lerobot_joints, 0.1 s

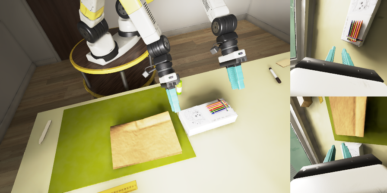R joints 7 34 1 123 64 -35 53, 635 -310 132, 50 -44 -74, -55 50 -67, 26. L joints 9 60 36 79 -47 18 -89, 820 -93 147, 49 -45 -75, -57 49 -66, 27. Camera 820 -699 663, -46 53 -72, 83 54 -13
{"right_j1.pos": 6.7, "right_j2.pos": 33.8, "right_j3.pos": 1.4, "right_j4.pos": 123.1, "right_j5.pos": 63.7, "right_j6.pos": -34.8, "right_j7.pos": 52.8, "right_grip.pos": 23, "left_j1.pos": 8.5, "left_j2.pos": 60.0, "left_j3.pos": 36.3, "left_j4.pos": 78.8, "left_j5.pos": -47.4, "left_j6.pos": 18.3, "left_j7.pos": -89.3, "left_grip.pos": 24}

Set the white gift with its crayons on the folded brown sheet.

{"right_j1.pos": 8.2, "right_j2.pos": 36.6, "right_j3.pos": 1.9, "right_j4.pos": 121.9, "right_j5.pos": 59.5, "right_j6.pos": -35.2, "right_j7.pos": 56.1, "right_grip.pos": 23, "left_j1.pos": 7.8, "left_j2.pos": 64.6, "left_j3.pos": 36.2, "left_j4.pos": 74.8, "left_j5.pos": -48.4, "left_j6.pos": 17.6, "left_j7.pos": -91.5, "left_grip.pos": 24}
